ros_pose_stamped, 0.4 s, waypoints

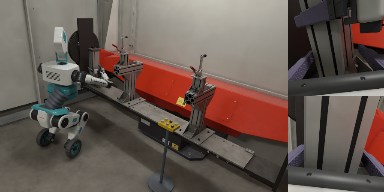R 656 49 220, 51 86 -1, 86 -51 0, 128. L 609 12 128, 99 12 2, 12 -99 0, 128. Base. Camera -1539 -1500 1043, 85 33 -41, 39 -92 7
right_pose: {position: {x: 0.6561, y: 0.0485, z: 0.2203}, orientation: {x: -0.617, y: -0.350, z: -0.614, w: 0.347}}
right_gripper: {position: 0.1280}
left_pose: {position: {x: 0.6091, y: 0.0118, z: 0.1281}, orientation: {x: -0.697, y: -0.042, z: -0.714, w: 0.044}}
left_gripper: {position: 0.1280}
base: {forward: 0.0000, left: 0.0000, turn_left: 0.000}

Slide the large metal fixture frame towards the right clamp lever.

right_pose: {position: {x: 0.6906, y: 0.0158, z: 0.2231}, orientation: {x: -0.629, y: -0.319, z: -0.631, w: 0.324}}
left_pose: {position: {x: 0.6135, y: -0.0186, z: 0.1310}, orientation: {x: -0.697, y: -0.013, z: -0.716, w: 0.016}}
base: {forward: -0.0004, left: 0.0003, turn_left: 0.001}
